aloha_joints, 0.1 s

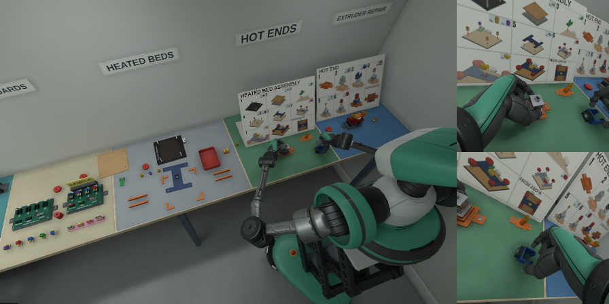R joints 36 27 -53 121 7 -104 70, 439 -73 37, 1 0 -100, 96 -28 1, 25, tips 15 20 124, 15 75 125, 6 44 73, -10 40 66, -21 39 59. L joints 21 52 -35 107 72 -29 40, 502 108 34, 1 -80 -61, -100 0 -2, 18, tips 15 -24 124, 15 -69 125, 6 -45 63, -10 -43 56, -22 -42 51. Torso joints 275. Base. Camera -86 590 1061, 54 -15 -83, -31 -95 -3
[0.368, 0.902, -0.605, 1.872, 1.257, -0.509, 0.703, 0.18, 0.015, -0.024, 0.124, 0.015, -0.069, 0.125, 0.006, -0.045, 0.063, -0.010, -0.043, 0.056, -0.022, -0.042, 0.051, 0.634, 0.475, -0.922, 2.116, 0.113, -1.816, 1.223, 0.26, 0.015, 0.020, 0.124, 0.015, 0.075, 0.125, 0.006, 0.044, 0.073, -0.010, 0.040, 0.066, -0.021, 0.039, 0.059, 0.275, 0.000, 0.000, 0.000]

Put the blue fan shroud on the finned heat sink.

[0.371, 0.906, -0.601, 1.879, 1.254, -0.515, 0.713, 0.21, 0.015, -0.022, 0.124, 0.015, -0.070, 0.125, 0.006, -0.044, 0.069, -0.010, -0.042, 0.058, -0.021, -0.039, 0.054, 0.619, 0.480, -0.931, 2.105, 0.100, -1.791, 1.230, 0.30, 0.015, 0.016, 0.124, 0.015, 0.077, 0.125, 0.007, 0.044, 0.074, -0.010, 0.040, 0.067, -0.021, 0.039, 0.060, 0.275, 0.000, 0.000, 0.000]
